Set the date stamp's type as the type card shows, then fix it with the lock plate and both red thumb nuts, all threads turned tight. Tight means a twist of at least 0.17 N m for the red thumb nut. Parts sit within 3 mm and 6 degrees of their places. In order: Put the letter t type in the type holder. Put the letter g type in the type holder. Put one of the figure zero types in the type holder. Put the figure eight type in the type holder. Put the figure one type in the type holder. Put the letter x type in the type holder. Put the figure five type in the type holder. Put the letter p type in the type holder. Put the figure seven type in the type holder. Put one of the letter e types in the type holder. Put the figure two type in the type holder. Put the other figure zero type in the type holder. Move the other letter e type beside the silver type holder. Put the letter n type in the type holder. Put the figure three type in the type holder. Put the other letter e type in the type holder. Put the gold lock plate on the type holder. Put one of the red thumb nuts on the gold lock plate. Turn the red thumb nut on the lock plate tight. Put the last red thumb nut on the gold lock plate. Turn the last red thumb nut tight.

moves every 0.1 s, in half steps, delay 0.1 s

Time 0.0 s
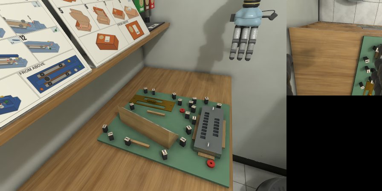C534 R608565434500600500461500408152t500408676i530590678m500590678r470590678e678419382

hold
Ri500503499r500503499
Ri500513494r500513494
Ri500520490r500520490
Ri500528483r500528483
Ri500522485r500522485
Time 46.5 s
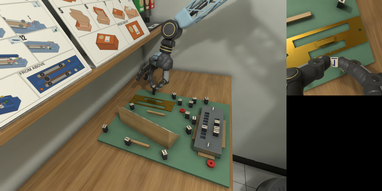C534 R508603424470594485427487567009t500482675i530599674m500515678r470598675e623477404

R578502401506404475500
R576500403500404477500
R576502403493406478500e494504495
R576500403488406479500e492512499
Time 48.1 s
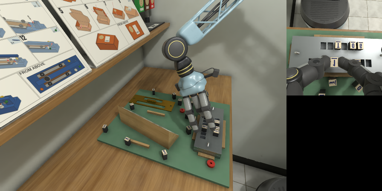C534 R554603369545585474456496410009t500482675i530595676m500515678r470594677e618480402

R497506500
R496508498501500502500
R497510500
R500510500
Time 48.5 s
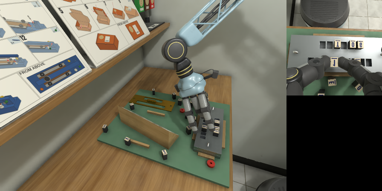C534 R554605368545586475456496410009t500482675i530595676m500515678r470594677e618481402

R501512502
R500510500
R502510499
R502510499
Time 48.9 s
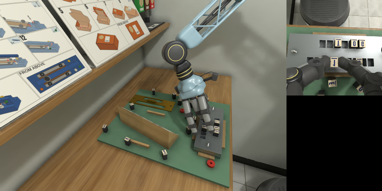C534 R554607368545586475456496410009t500482675i530595676m500515678r470594677e617482402

R500512500
R498510501
R500510500
R500508500
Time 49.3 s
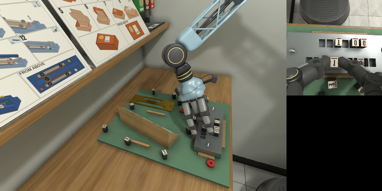C534 R554609368545586475456496410009t500482675i530595676m500515678r470594677e617483402

hold
hold
hold
hold
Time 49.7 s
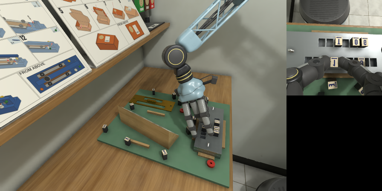C534 R554610368544586474456496410009t500482675i530595676m500515678r470595677e617484402

Rt500504499m500494498
Rt500499500m500499500
R500498500m500501500
Rt500499500
Rt500499500m500501500
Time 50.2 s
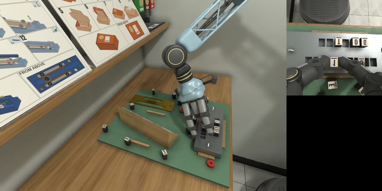C534 R554609369544586475456496410012t500481676i530595676m500516678r470595677e617484402

hold
Rt500495500i500502499m500505500r500502499
Rt500494500i500515492m500506500r500516491
Rt500495500i500522487r500519489
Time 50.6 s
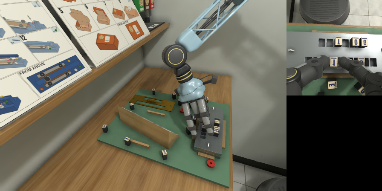C534 R554609368544586475456496410017t500478676i530596676m500519678r470596676e617483402

Rt500498500i500522486r500519488
Ri500514490r500515489
Ri500509493r500512491
R500492500
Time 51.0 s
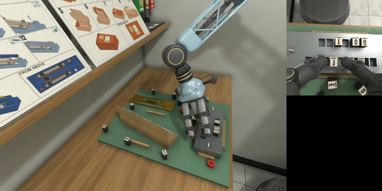C534 R554609368544586475456496410024t500475676i530620661m500523678r470618662e617483402

R500478500i500503497r500504497
R489454496505506504500i500503497r500501499
R470426491516516511500
R438410482529534518500i500504496e513410455
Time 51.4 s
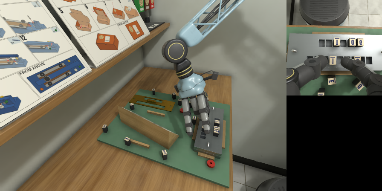C534 R552603368542587476453498412024t500475676i530621660m500523678r470624658e618480401

R408410473540552525500r500502498
R387430469542566528500i500505496
R377458466538572529500
R372482465531576527500i500503497
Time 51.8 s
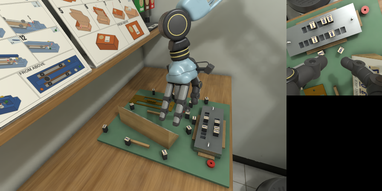C534 R532587363520597488423508437024t500475676i530623658m500523678r470623659e618462388

R367496466526578523500
R365502466519580521500
R363512464515582519500e432548419
R369528468509578515500
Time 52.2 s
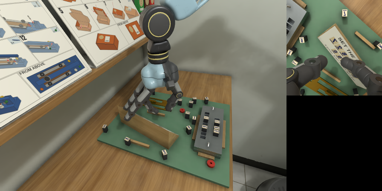C534 R502586355501600499400501496024t500475676i530625657m500523678r470623659e604464365

R377550472506572511500
R389564475503564508500
R412576478499552506500
R437578483501538504500
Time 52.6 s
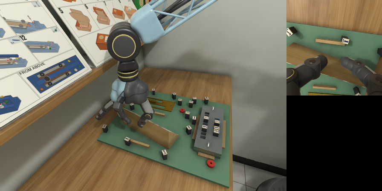C534 R479597350497600502409497541024t500475676i530625656m500523678r470623659e589486352

R465562494501522504500
R486540498
R500518503
hold
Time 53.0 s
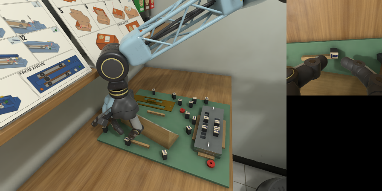C534 R474606348496600502413495550024t500475676i530625656m500523678r470623659e585495349

R500502500500500500500
hold
hold
R501514502500498500500
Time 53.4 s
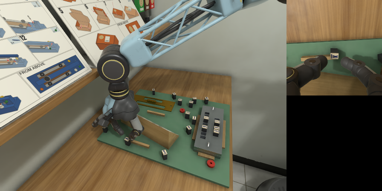C534 R474607348496600502413495550024t500475676i530625656m500523678r470623659e585495349

R500526503
R500534503
R498528501
R502520499
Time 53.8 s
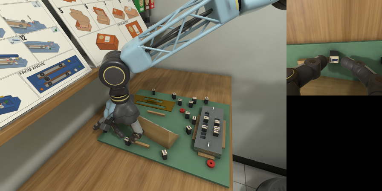C534 R474612349496600502413495549024t500475676i530625656m500523678r470623659e584499349

R502514499
R500508500
hold
hold
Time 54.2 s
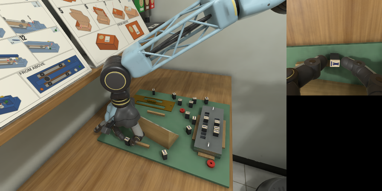C534 R474614349496600502413495549024t500475676i530625656m500523678r470623659e584500349

hold
Rt500504500m500496500r500502498
Rt500505500m500494500
Rt500505500
Rt500505500m500494500
Rt500501499m500498499
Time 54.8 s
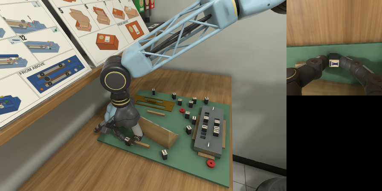C534 R474614349496600502413495549016t500479676i530625656m500518679r470622660e584500349

Rt500503498i500498502m500494497r500502498
Rt500506497i500493506m500489495r500498501
Rt500508497i500493506m500488495r500494505
R501492502i500492506r500492506
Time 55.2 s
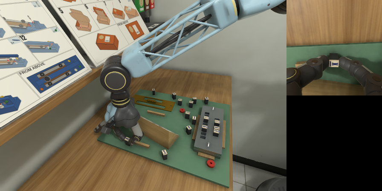C534 R474614349496600502413495549014t500480675i530621660m500517678r470618662e584500349

R501478502i500492506m500489496r500494505
R507452502i500492506r500496503
R516426505500498500500i500492505r500498501
R535408513i500492505e535410531
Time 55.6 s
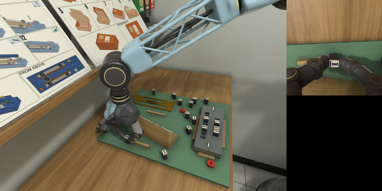C534 R475610349496600502413495549013t500480675i530613666m500517678r470610669e585497349

R560406519i500492505r500499501e550390545
R578412525499498498500i500492505r500496502
R590418528i500492505
R599424529499496498500
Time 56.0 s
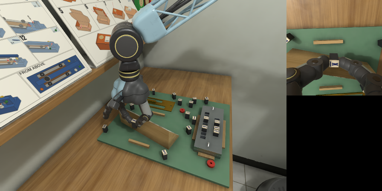C534 R487590353495600502412495548013t500480675i530602673m500517678r470606671e598469358

R608432535i500496502r500495502
R621446538499496498500i500499500r500495503
R632474542i500499500r500494503
R638514544500496497500i500499500r500495502e578432535
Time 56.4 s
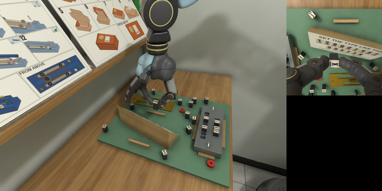C534 R507578359494600502411494546013t500480675i530597676m500517678r470601673e611451362

R638550544499496496500i500497501r500497501
R637580543498496497500r500497501
R634590543499496498500
R628590540
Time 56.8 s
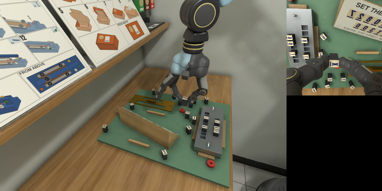C534 R535586368495600502410495543013t500480675i530595676m500517678r470596676e625440369

R607574533500498497500
R576552522500498497500
R543530512
R519512505
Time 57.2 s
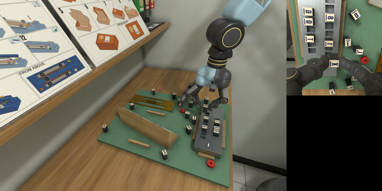C534 R557601375495600502409495541013t500480675i530595676m500517678r470595676e629439373

hold
hold
hold
hold
R498502501
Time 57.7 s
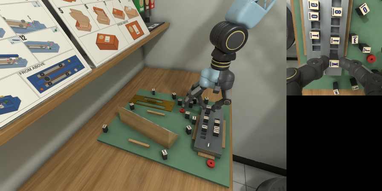C534 R559603376496600502409495541013t500480675i530595676m500517678r470595676e629439373

R498504501498500501500
R498508501
R500510500
R500512500
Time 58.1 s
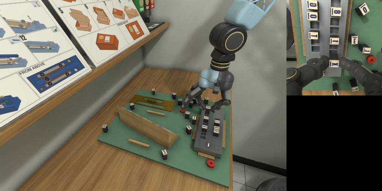C534 R559604376495600501409495541013t500480675i530595676m500517678r470595676e628440374

R500512500
R500510500
R500510500
R500510500
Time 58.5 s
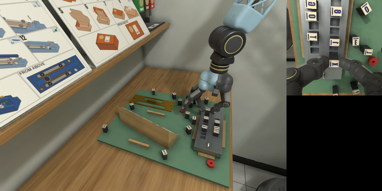C534 R559606376495600501409495541013t500480675i530595676m500517678r470595676e627441375

R501510502
R501510502
R500510500
R500512500
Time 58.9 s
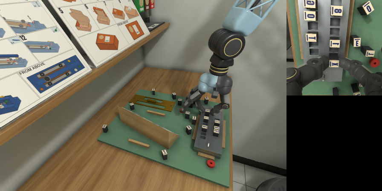C534 R559609376495600501409495541013t500480675i530595676m500517678r470595676e626443375

R500512500
R500510500
R500504500
hold
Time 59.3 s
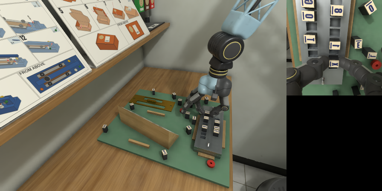C534 R559611376495600501409495541013t500480675i530595676m500516678r470595676e624444375

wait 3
R500500500
hold
hold
Rt500504499m500494498
Rt500501500m500499500
Rt500499500m500501500
hold
R500500500t500499500m500501500
Rt500499500
Rt500496500m500503500
hold
Ri500505497m500503500r500505497
Rt500499500i500516491m500502500r500516491
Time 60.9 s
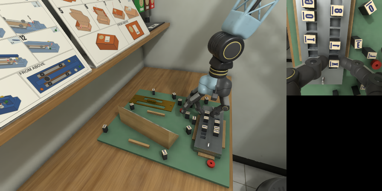C534 R559611376495600501409495541021t500476676i530595676m500520678r470595676e625444375

R500492500i500520488r500520488
R500480500i500519488m500501500r500519488
R495462509500504500500i500515489r500515490
R485442529502516499500i500509493
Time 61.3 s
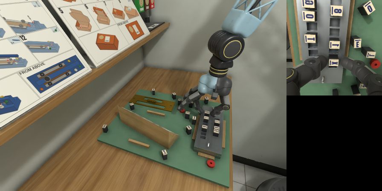C534 R559608376495600501409495541024t500475676i530616664m500522678r470616664e627442374

R467438559502530496500i500506495r500506495
R446456587502548493500i500504497
R430484612503560490500
R422504624505566491500e445568520
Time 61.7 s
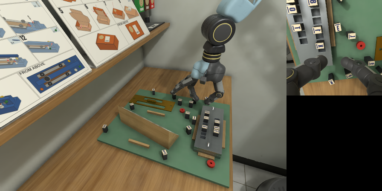C534 R551598390499600503423497563024t500475676i530624657m500523678r470624658e626444376

R425520625508566491500e435582518
R430536618512564493500e429594517
R439546598511554494500e437592511
R457540569509536498500e453572508
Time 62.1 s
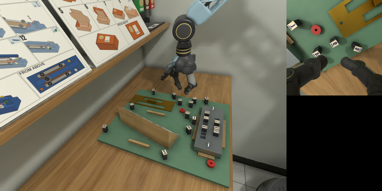C534 R537601412507600506454498589024t500475676i530625657m500523678r470624657e616457379

R478524540507520499500
R491508515
R497504502503502500500
R500500500
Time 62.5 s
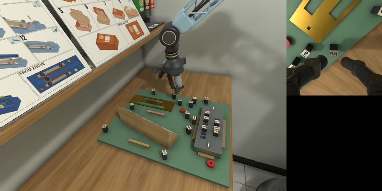C534 R531607421511599508471495596024t500475676i530625657m500523678r470624657e609468381

hold
hold
R499512498
R498526497
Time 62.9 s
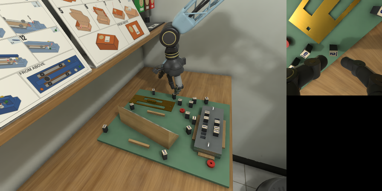C534 R531607422511599509471495596024t500475676i530625657m500523678r470624657e609468380

R498532497
R499528498
R500520500
R500514500
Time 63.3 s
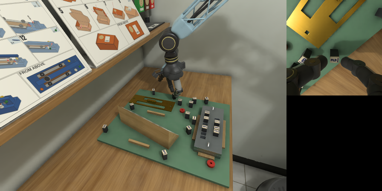C534 R531613421511599508471495596024t500475676i530625657m500523678r470624657e607472381

R500508500
hold
hold
hold
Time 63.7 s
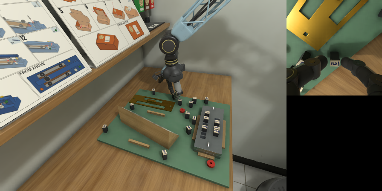C534 R531614421510599509471495596024t500475676i530625657m500523678r470624657e606473381

Rt500503500m500497500
Rt500505500m500495500
Rm500495500
Rt500504500m500495500
Rt500505500m500495500
Rt500502499i500499501m500496498
Rt500504498i500495504m500492496r500495504
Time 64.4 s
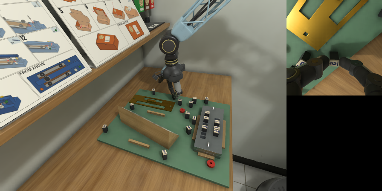C534 R531614421510599509471495596015t500480676i530625657m500518679r470624657e606473381

Rt500506497i500493506m500488495r500493506
R500492500t500507497i500493506m500489496r500492506
R500478500498500501500i500492506r500492506
R502454493500510503500i500492506r500492506
